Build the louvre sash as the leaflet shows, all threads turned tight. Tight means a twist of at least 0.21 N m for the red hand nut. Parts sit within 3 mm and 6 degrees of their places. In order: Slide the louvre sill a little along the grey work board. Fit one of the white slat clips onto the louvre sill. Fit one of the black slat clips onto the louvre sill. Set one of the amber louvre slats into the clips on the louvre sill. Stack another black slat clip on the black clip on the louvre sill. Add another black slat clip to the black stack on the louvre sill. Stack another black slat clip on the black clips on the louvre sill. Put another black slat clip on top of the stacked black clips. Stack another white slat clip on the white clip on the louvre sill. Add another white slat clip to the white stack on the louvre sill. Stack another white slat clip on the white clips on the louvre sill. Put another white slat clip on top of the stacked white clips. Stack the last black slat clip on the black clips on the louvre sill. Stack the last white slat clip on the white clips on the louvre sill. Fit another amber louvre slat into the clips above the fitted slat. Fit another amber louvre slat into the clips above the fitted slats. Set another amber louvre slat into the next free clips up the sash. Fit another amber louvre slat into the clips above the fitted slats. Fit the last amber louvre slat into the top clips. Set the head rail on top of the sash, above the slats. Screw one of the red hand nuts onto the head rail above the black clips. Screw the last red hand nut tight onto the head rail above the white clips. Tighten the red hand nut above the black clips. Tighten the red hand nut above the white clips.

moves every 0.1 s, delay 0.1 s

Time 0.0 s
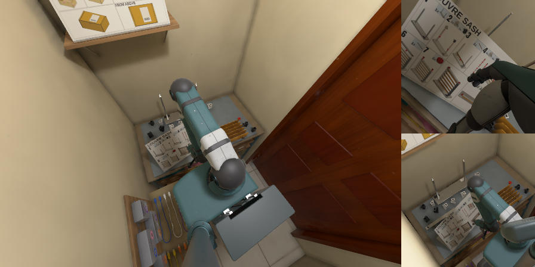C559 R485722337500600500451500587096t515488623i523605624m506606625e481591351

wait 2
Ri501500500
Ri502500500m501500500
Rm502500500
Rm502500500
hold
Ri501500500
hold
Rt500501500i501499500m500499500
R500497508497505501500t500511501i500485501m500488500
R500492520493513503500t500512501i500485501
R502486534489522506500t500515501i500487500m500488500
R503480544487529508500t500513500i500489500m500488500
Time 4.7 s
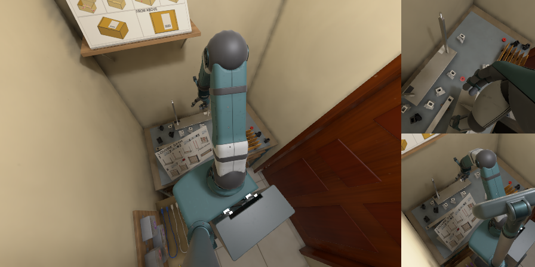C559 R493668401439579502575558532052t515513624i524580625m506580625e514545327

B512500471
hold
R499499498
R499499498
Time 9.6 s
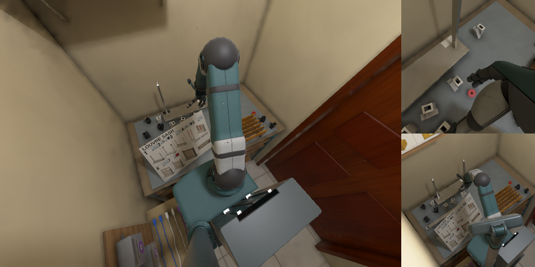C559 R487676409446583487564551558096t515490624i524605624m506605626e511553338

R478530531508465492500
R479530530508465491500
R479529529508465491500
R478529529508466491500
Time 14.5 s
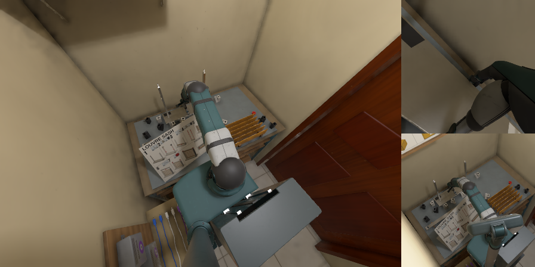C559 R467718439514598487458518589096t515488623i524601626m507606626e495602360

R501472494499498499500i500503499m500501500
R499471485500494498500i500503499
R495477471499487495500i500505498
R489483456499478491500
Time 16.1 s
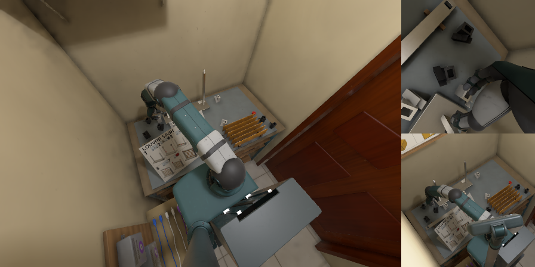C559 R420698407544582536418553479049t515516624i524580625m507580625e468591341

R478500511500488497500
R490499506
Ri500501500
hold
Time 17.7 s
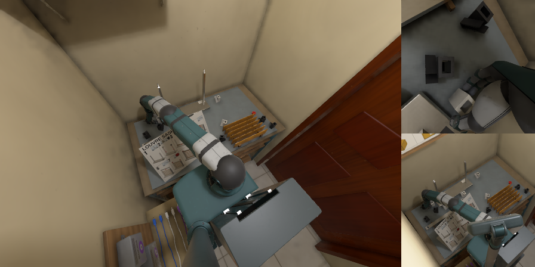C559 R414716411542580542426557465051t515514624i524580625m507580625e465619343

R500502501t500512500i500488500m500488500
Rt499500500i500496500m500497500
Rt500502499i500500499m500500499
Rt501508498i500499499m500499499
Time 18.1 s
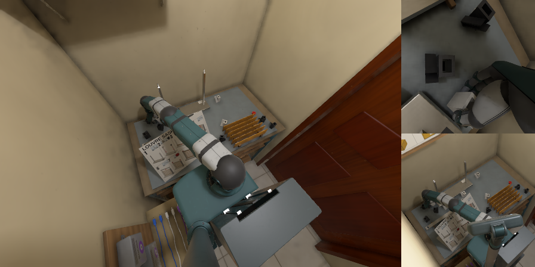C559 R414717412542580543426557465032t515522624i524570626m507569625e465621343

Rt501514497i499494498m500494498
R501498499t501512498i499493499
R504488498500502500500t500509499
R510477496499504500500
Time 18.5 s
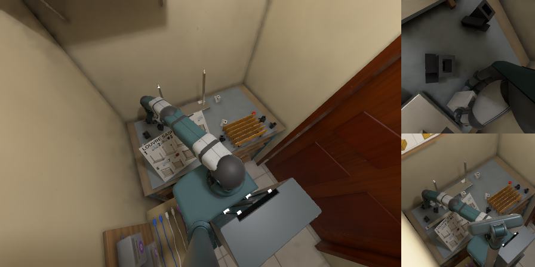C559 R414717412542580543426557465029t515525623i523570625m507569624e465620343

R525471489498508500500t501510498i500493499m499494499
R540470482497513499500t501511498
R551469481496517499500m499493499
R557470482496520499500
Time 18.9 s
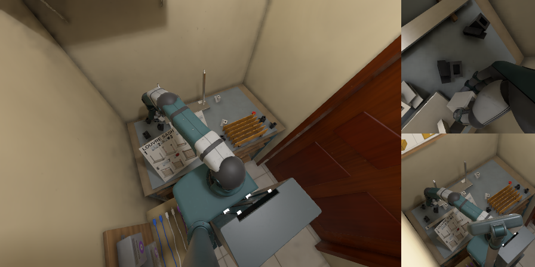C559 R424707407546581536422556472029t515525624i524569625m506569625e468598344

R561474487496522499500
R564478492496523499500
R566482497496525499500
R567484500497526500500
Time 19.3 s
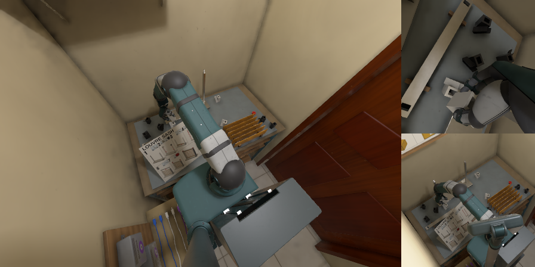C559 R448696401554582517417556493029t515525624i524568625m506568625e479577344

R569487502498527500500
R569489503498528501500
R570492503500529501500
R570495502501529502500
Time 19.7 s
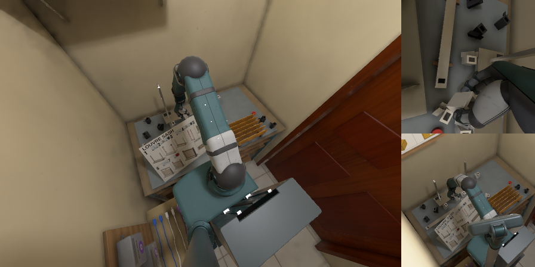C559 R476690400556583494420556523029t515525624i524568625m506568625e494566345

R571502498504530503500
R569510492507531504500
R563522485512530505500
R555533479515528505500
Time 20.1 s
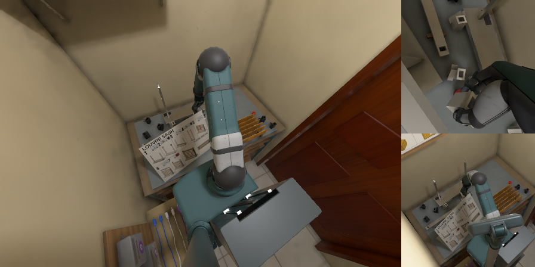C559 R504691398545586476435550558029t515525624i524568625m506568625e510561345

R544542475516525505500
R534544475516521505500
R524537480513515503500
R517526485509510502500
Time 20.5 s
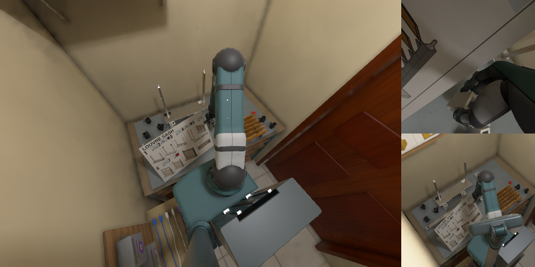C559 R521707389530594481459530586029t515525624i524568625m506568625e521564349

R509514492505505501500
hold
hold
hold
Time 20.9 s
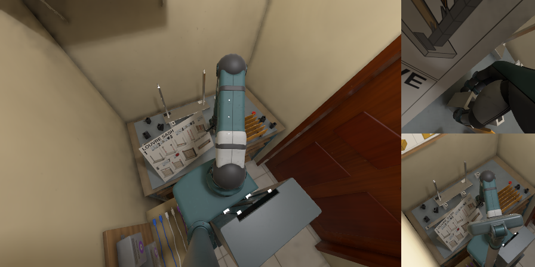C559 R526714386526596487467522592029t515525624i524568625m506568625e524570353

R501507500502500500500
R501514500504500500500
R500513499506502501500
R500506499509505502500
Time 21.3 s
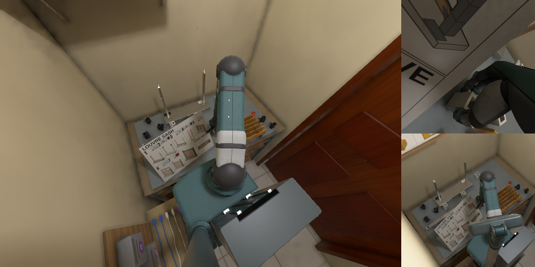C559 R526717386527596489467519592029t515525624i524568625m506568625e524573354

R501501497512508504500
R501501497513509505500t501509498i499496499m500495498
R501501498509506504500t501503500i500499500m500498500
R500502499t500499500i500501500m500501500
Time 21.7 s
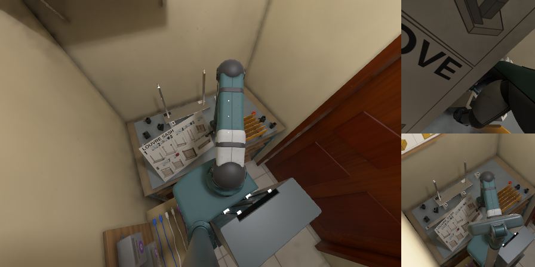C559 R526718386521598502476504597028t515525624i524568625m506568625e525577357

R500502500501500500500t500496500i500504500m500503500
R500501500t500495500i500506500m500505500
Rt501488500i500511500m500513500
Rt501491500m500510500
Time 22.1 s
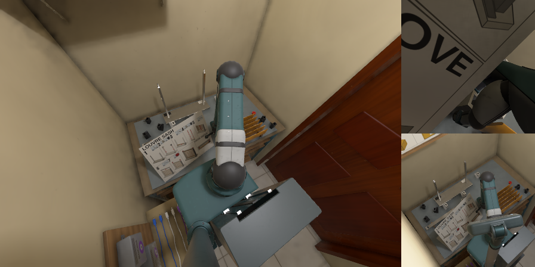C559 R526719385520598505477500597037t515520624i524573625m506572626e525578357

Rt500494500
Rt500499500
R500497500
R498486499500500501500
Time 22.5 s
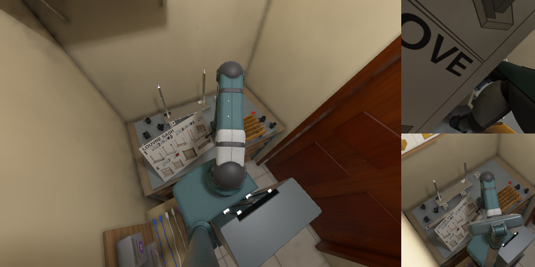C559 R526719385520598505477500597053t515513624i524580625m506580626e525578357

R496475499499502502500
R498472501496510508500
R502476503493520514500
R506480504491527517500
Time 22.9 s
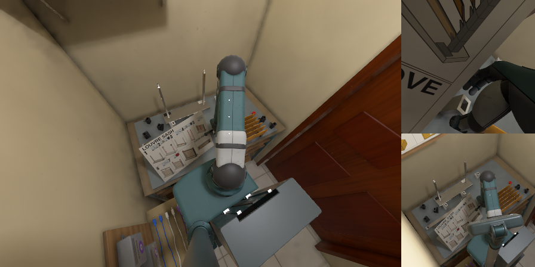C559 R525711385516599502483501599052t515513624i524580625m506581626e525570353

R508483504490531518500
R507486503489532518500
R506489503489533517500
R506492503488533515500
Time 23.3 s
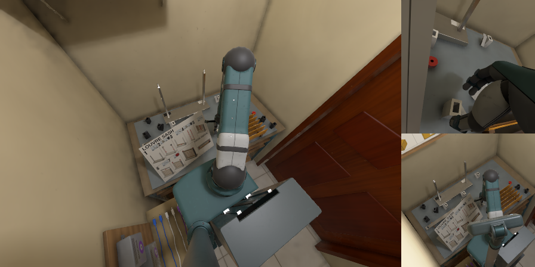C559 R526704386488598487523515596052t515513624i524580625m506581626e528561347

R505493502488533514500
R504495501487534513500
R503496501487534511500
R503497501487534510500
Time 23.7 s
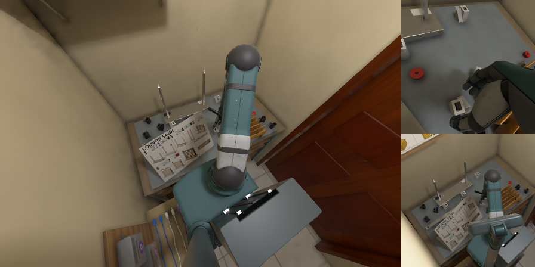C559 R527700387461590483558539571052t515513624i524580625m506581626e530559344

R502498502486534508500
R500498502485535506500
R499499502484535505500
R499500502484534502500
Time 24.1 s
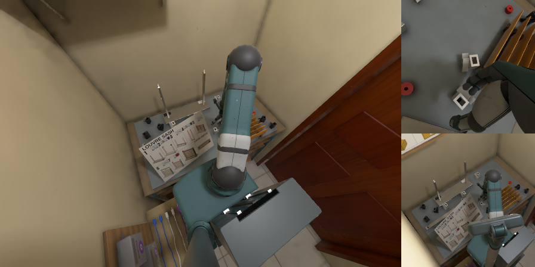C559 R526699388443582490577557527052t515513624i524580625m506581626e530560345

R499500502483534500500
R498499502483534498500
R497499503483534496500
R496500503482533493500
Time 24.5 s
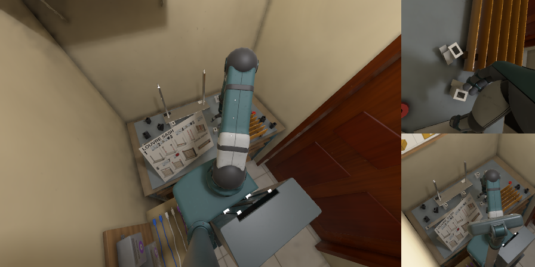C559 R526699389440580500577558474052t515513624i524580625m506581626e529563348

R496500503482532491500
R496500504482531489500
R496499505482530486500
R495500505482529484500
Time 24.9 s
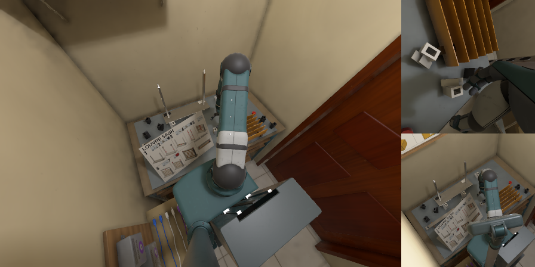C559 R525699390452587505560537429052t515513624i524580625m506581626e527570353

R495500505483527483500
R497500504486521484500
R498500503490515488500
R499500502494508493500
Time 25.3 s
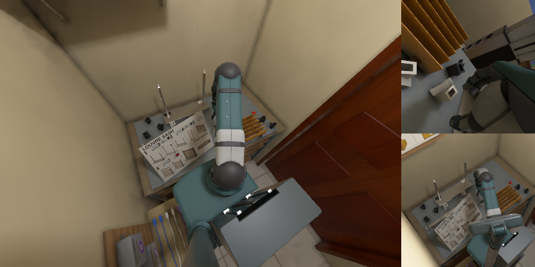C559 R524699392474596497533506406052t515513624i524580625m506581626e523581358

hold
hold
hold
R506509493501501500500
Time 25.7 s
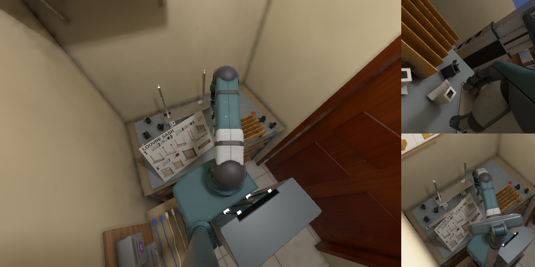C559 R524699393480598494526499404052t515513624i524580625m506581626e523584360

R510519486501502500500
R512524483500503500500
R510524485500502500500
R506523489
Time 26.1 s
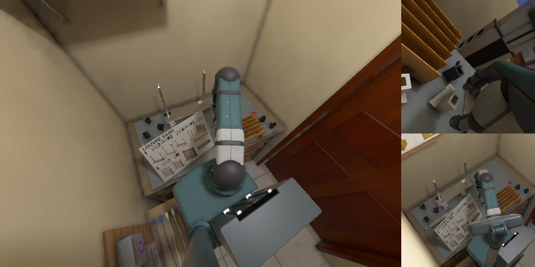C559 R527705388479598495524500403052t515513624i524580625m506581626e525586360

R501521494500500500500
R497518498
R496515501500499500500t500507500i500494500m500494500
R497510501t500513500i500488500m500488500
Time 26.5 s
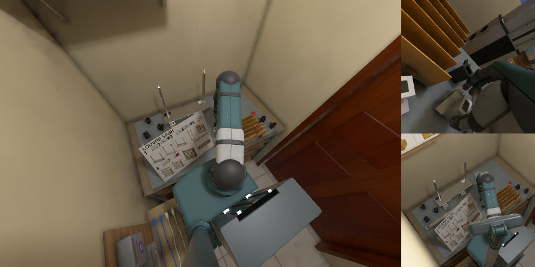C559 R528714385479598495523500403052t515513624i524580625m506581626e526591362

R499505500i500488500m500488500
Rt500501500i500499500m500499500
R500500500t500504499i499498500m500497499
Rt501509498i499496499m500496498
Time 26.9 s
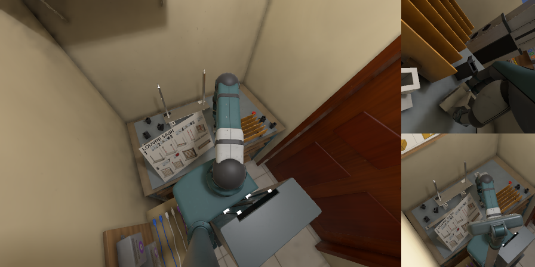C559 R527717385479598495524500403032t515523625i524570625m506570626e526593362

Rt501514497i499492499m500492498
R500498500
R500487501501498501500
R499475504503495504500t501512497m500494498
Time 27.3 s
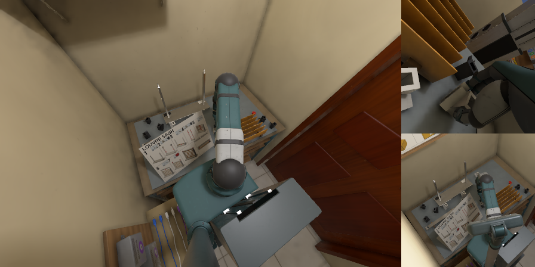C559 R527716385479598495524500403028t515525624i523568625m506568625e526593362

R498467509508487510500
R497464515512479515500
R496462519514473517500
R496461521515470517500
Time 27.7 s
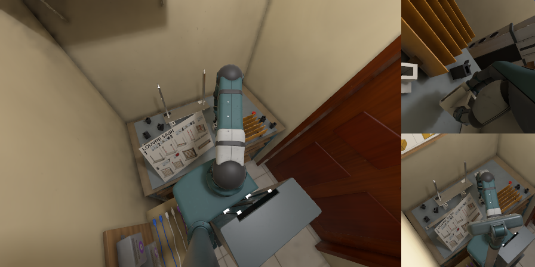C559 R526704389467594500539514409028t515526624i523568625m506568625e526581358

R495461522516468515500
R495460523516467514500
R494461523516466512500
R494461523515465510500
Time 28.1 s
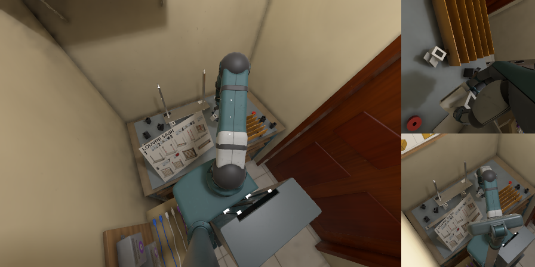C559 R523688398446584500568543440028t515526624i523568625m506568625e526567351

R494461524515465508500
R494461524515465506500
R493461524515464504500
R492461524515464502500
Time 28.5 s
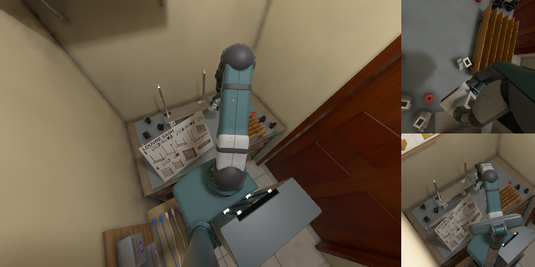C559 R520671408439579489579560489028t515526624i523568625m506568625e525557343

R492462524515464501500
R491463524514463499500
R490463524514463497500
R489463525514464496500
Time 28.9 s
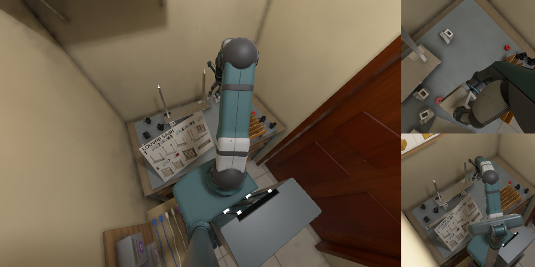C559 R517656417448581475570558542028t515526624i523568625m506568625e524552338

R488464525514464494500
R488465525514464493500
R487468525515465491500
R486470526515466490500
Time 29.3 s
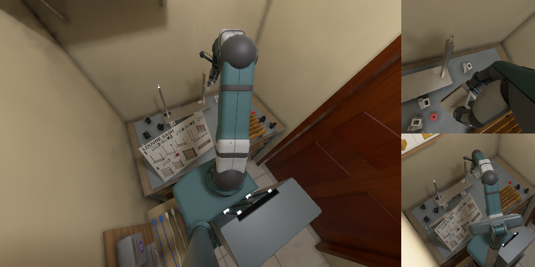C559 R514641427469590470540541582028t515526624i523568625m506568625e522549335

R485472527515466488500
R484474529515466487500
R483477530515467486500
R484480531515469485500
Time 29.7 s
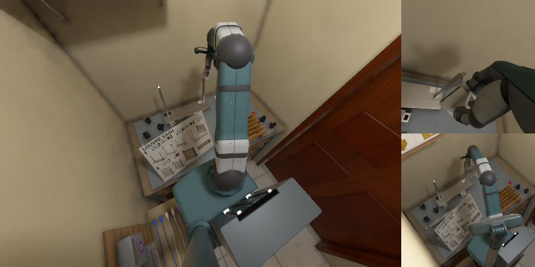C559 R508628441501599485494515599028t515526624i523568625m506568625e518550335

R485484528515472485500
R488488524513477487500
R492498515509485491500
R495507508505492495500
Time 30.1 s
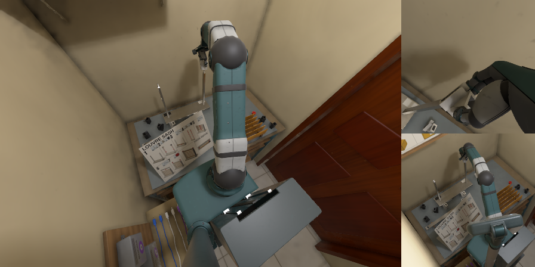C559 R504623452521598506462503593028t515526624i523568625m506568625e516551337

R498508503
hold
hold
R500500499
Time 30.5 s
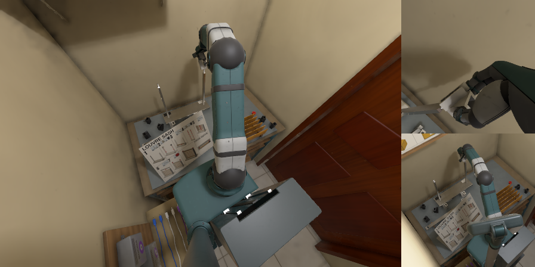C559 R503625454524596512456500590028t515526624i523568625m506568625e516552338

R500501500
R500505500499500500500
R501510500498500500500
R501512500
